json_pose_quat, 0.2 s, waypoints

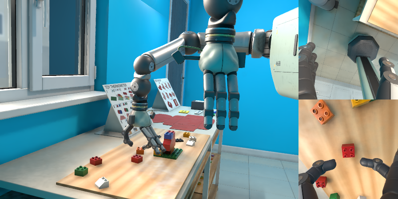R 592 -135 64, 1 0 -100, -88 48 -1, 44, tips 0 -32 129, 23 100 132, 0 30 131, -23 102 129. L 394 291 279, 0 0 -100, 0 -100 0, 126, tips 0 76 145, 23 -74 147, 0 -74 147, -23 -74 147. Base. Camera 501 863 373, 6 -99 -12, -100 -6 5
{"right": {"position": [0.592, -0.135, 0.064], "rotation": [0.003, -0.512, 0.859, -0.004], "gripper": 0.044, "thumb": [0.000, -0.032, 0.129], "index": [0.023, 0.100, 0.132], "middle": [0.000, 0.030, 0.131], "ring": [-0.023, 0.102, 0.129]}, "left": {"position": [0.394, 0.291, 0.279], "rotation": [0.000, -1.000, 0.000, 0.001], "gripper": 0.126, "thumb": [0.000, 0.076, 0.145], "index": [0.023, -0.074, 0.147], "middle": [0.000, -0.074, 0.147], "ring": [-0.023, -0.074, 0.147]}, "base": [0.000, 0.000, 0.000]}

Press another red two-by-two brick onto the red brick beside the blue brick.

{"right": {"position": [0.592, -0.136, 0.054], "rotation": [0.003, -0.512, 0.859, -0.005], "index": [0.023, 0.104, 0.128]}, "left": {"position": [0.395, 0.291, 0.279]}}
